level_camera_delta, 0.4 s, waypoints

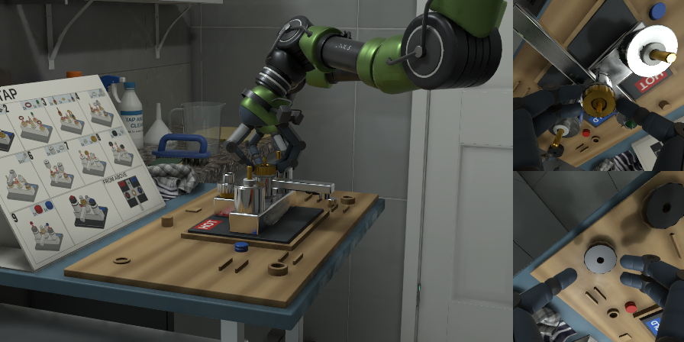R 30 328 1541, 0 100 0, 63 0 -78, 49, tips 0 -34 131, 12 33 132, -12 33 132. L 17 268 1252, 1 100 1, -94 1 -34, 38, tips 0 29 128, 12 -27 131, -12 -26 130. Base. Camera 379, 0 21 98, 100 0 0

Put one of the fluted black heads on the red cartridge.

R500500500500500500501t500500500i500499500m500500500 L499499500499430501479t500494500i500505499m500505499 B500500500
